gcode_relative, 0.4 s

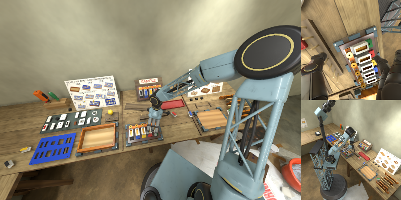R 326 435 99, -11 -4 -99, -92 -37 12, 145, tips 0 -86 177, 30 124 157, 0 83 179, -30 125 157. Base. Head 35 52. Camera 1 253 863, 50 35 -79, 58 -82 0

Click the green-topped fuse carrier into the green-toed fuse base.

G91 G1 X46.6 Y-44.6 Z10.5 A-0.7 B-0.6 C-9.5 S117.2
M100 (thumb) 0.0 9.7 0.0
M100 (middle) 0.0 -13.6 -0.3
